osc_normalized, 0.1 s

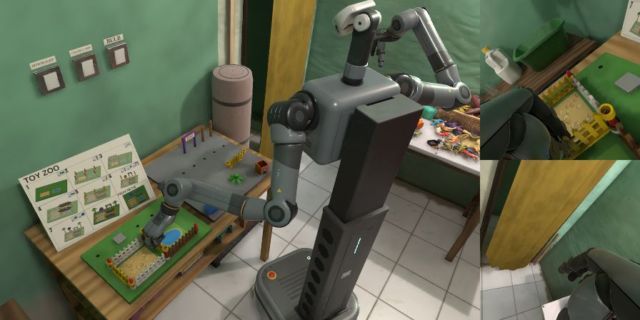R 360 -451 485, 0 -1 -100, 92 -39 0, 96, tips 17 -13 122, 29 106 123, 6 107 125, -18 107 121. L 151 657 88, 3 1 -100, 38 -93 0, 0, tips 16 -39 124, 24 -55 125, 6 -54 124, -13 -42 57. Base. Camera -659 782 1107, 67 -38 -64, -47 -88 3

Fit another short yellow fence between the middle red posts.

[0.000, 0.000, 0.000, 0.000, 0.000, 0.000, -1.00, 0.000, 0.000, 0.000, 0.000, 0.000, 0.000, 0.000, 0.000, 0.000, 0.000, 0.000, 0.000, -0.002, -0.001, -0.009, 0.010, -0.027, -0.007, 1.00, 0.000, 0.000, 0.000, 0.000, 0.000, 0.000, 0.000, 0.000, 0.000, 0.000, 0.000, 0.000, 0.000, 0.000, 0.000]
